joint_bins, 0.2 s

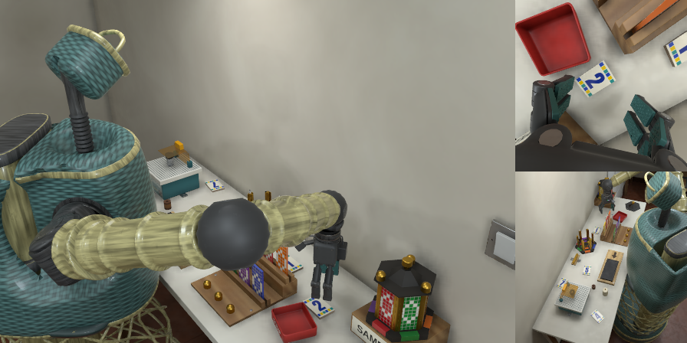R joints 121 29 55 114 109 64 -96, 651 -46 874, 0 0 -100, 20 98 0, 92. Torso joints 537. Base. Camera 599 -1143 1789, -9 88 -47, 100 9 -2

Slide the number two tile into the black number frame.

126 130 131 129 126 131 100 211 128 128 128 128
